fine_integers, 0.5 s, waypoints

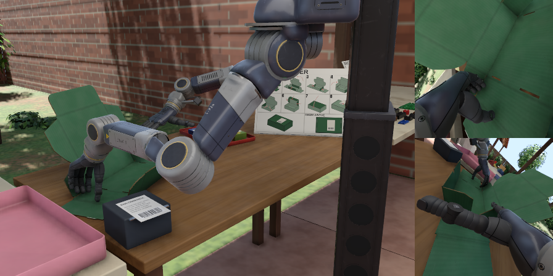R 571 -193 828, 7 18 -98, 36 91 19, 96, tips 123 4 33, 28 146 93, 5 153 102, -18 143 100, -38 122 87. L 597 195 798, 6 9 -99, -85 52 -1, 60, tips 15 -10 125, 21 -85 126, 4 -85 125, -13 -85 121, -28 -87 109. Base. Camera -80 1062 1255, 34 -90 -28, -94 -34 -3
57062,-19255,82804,5769,30395,2996,9600,12269,390,3327,2816,14644,9343,486,15316,10172,-1819,14251,10032,-3755,12200,8653,59680,19478,79800,-14908,26540,694,6040,1482,-957,12488,2125,-8542,12558,413,-8451,12492,-1275,-8510,12149,-2778,-8723,10893,0,0,0

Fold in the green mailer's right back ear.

54118,-18791,81193,5769,30411,2998,9600,12320,356,3325,2652,14314,9733,243,15132,10415,-1197,13951,10184,-3769,12250,8606,59461,19514,78611,-14910,26604,763,4407,1576,-1855,12375,2111,-8001,12554,413,-8151,12492,-1270,-8460,12150,-2767,-8649,10897,-9,-4,-4
